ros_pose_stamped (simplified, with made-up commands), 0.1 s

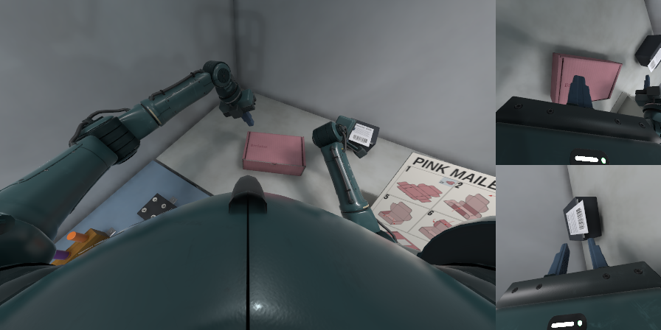R 530 -364 133, 51 -70 -50, -46 26 -85, 36. L 575 -9 150, 9 -45 -89, -18 -88 43, 0. Base. Head 0 56. Camera 100 0 569, 56 0 -83, 0 -100 0
right_pose: {position: {x: 0.5296, y: -0.3636, z: 0.1328}, orientation: {x: -0.358, y: 0.788, z: -0.491, w: 0.103}}
right_gripper: {position: 0.0358}
left_pose: {position: {x: 0.5746, y: -0.0095, z: 0.1502}, orientation: {x: 0.968, y: -0.079, z: 0.067, w: 0.227}}
left_gripper: {position: 0.0000}
base: {forward: 0.0000, left: 0.0000, turn_left: 0.000}
head: {pan: 0.000, tilt: 0.977}

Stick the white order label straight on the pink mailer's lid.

right_pose: {position: {x: 0.5286, y: -0.3775, z: 0.1195}, orientation: {x: -0.349, y: 0.784, z: -0.503, w: 0.108}}
left_pose: {position: {x: 0.5746, y: -0.0094, z: 0.1501}, orientation: {x: 0.968, y: -0.079, z: 0.067, w: 0.227}}
base: {forward: 0.0000, left: -0.0001, turn_left: 0.000}
